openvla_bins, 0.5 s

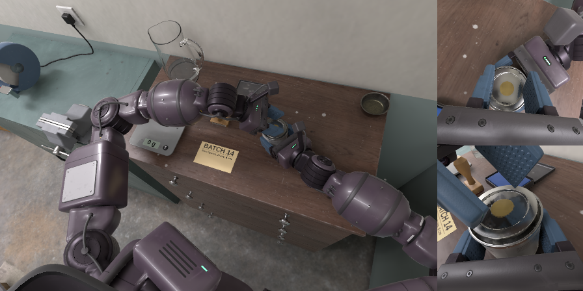R 169 -31 800, -49 -57 66, 82 -56 12, 71. L 159 -62 739, 87 30 40, -12 91 -40, 43. Camera 1713, -18 -42 -89

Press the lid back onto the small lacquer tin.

128 128 128 128 128 128 166 130 134 143 128 128 128 116
